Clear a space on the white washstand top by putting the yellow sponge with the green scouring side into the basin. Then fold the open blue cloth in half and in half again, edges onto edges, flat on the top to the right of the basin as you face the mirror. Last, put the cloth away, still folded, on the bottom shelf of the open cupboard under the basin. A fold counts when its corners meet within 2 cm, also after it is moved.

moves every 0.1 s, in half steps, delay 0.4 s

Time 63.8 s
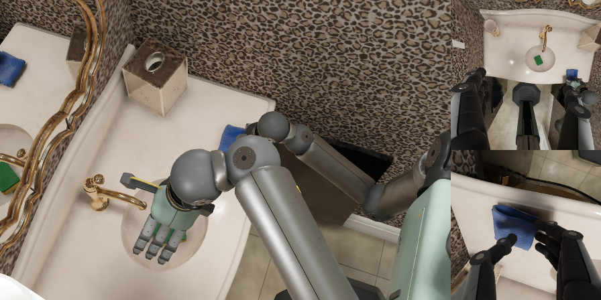C565 R531855419480596520510522403028t500476645i523522646m500522647r477522646e615835368 L483731328476597509532500595126t500576645i523426647m500426647r477426647e548674262

R513504511501474495500
R512510509501484495500
R511516507501492495500
R509518506501498495500
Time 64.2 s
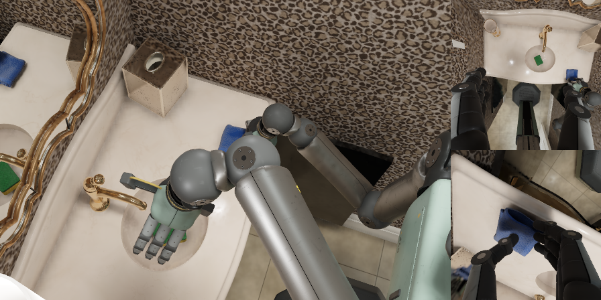C565 R535856423480597515535522409024t500479645i523521646m500521647r477521647e611835364 L483731328476597509532500595126t500576645i523426647m500426647r477426647e548674262

R507518503501500495500
R504518500
R502514499
R500512500
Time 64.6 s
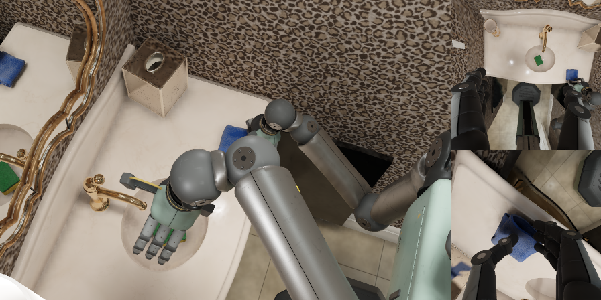C565 R537859425483598514546521413025t500478645i523521646m500521647r477521647e611835364 L483731328476597509532500595126t500576645i523426647m500426647r477426647e548674262

R502512499
R502508499499502498500t500499500
hold
Rr500502501
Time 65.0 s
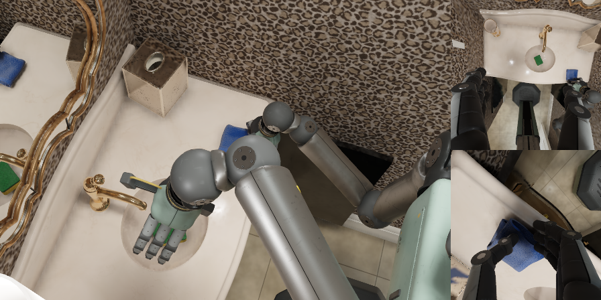C565 R538863426485598515546520413025t500478645i523521646m500521647r477521647e613835366 L483731328476597509532500595126t500576645i523426647m500426647r477426647e548674262

hold
R502502499502500499500
R500502500506500499500r500503501
R500504500508502498500t500497500i500502500m500502500r500505502
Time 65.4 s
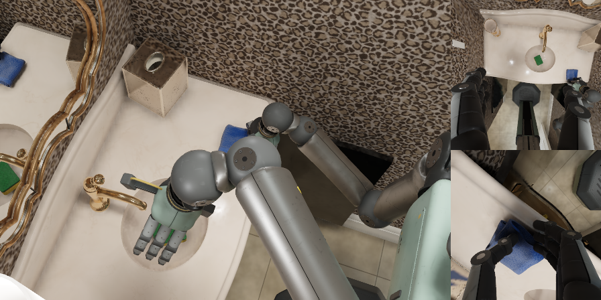C565 R538864426486598514545519413025t500478645i523521646m500521647r477519646e613835366 L483731327475597509532500595126t500576645i523426647m500426647r477426647e548674262

R501506502503506498500t500496500i500503500r500507502
R502506503498510501500i500502500
R503506505495510503500t500493500i500504500m500504500r500511502
R503506505495510503500t500495501i500502500m500502500r500509502
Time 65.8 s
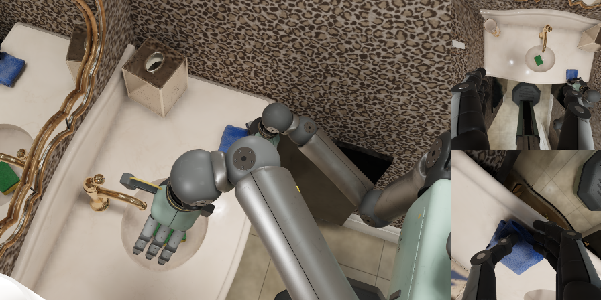C565 R538863426486598517546521414025t500478645i523521646m500521647r477520646e615835368 L483731327476597509532500595126t500576645i523426647m500426647r477426647e548674262

R503506505497510502500t500492501i500505500m500505500r500512502
R502506503497508499500t500491501i500504500m500504500r500513502
R502506503497506499500r500513501
R501502502t500493500m500502500r500513501
